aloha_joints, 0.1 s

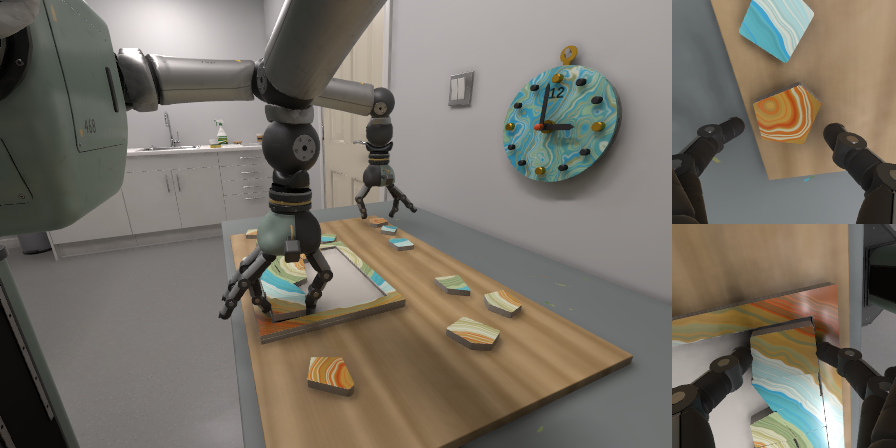R joints 106 24 -114 131 -67 5 20, 343 -91 46, -9 0 -100, -99 12 9, 51, tips 0 -35 145, 23 91 138, 0 33 147, -23 91 138. L joints 96 17 -120 43 -74 24 103, 699 268 49, 1 0 -100, -97 25 -1, 65, tips 0 42 145, 23 -102 129, 0 -40 147, -23 -102 129. Torso joints 672. Base. Camera 268 -501 305, 34 89 -31, 93 -36 -2
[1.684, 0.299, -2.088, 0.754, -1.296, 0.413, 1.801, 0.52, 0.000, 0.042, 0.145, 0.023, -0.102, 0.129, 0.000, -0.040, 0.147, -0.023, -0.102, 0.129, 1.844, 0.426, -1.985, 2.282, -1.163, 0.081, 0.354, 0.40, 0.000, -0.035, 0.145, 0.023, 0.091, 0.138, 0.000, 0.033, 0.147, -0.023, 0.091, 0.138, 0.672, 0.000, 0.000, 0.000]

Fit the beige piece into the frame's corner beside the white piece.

[1.671, 0.299, -2.083, 0.751, -1.289, 0.405, 1.811, 0.49, 0.000, 0.039, 0.145, 0.023, -0.103, 0.129, 0.000, -0.037, 0.147, -0.023, -0.102, 0.129, 1.842, 0.425, -1.986, 2.281, -1.162, 0.079, 0.354, 0.29, 0.000, -0.033, 0.145, 0.023, 0.091, 0.138, 0.000, 0.030, 0.147, -0.023, 0.091, 0.138, 0.672, 0.000, 0.000, 0.000]
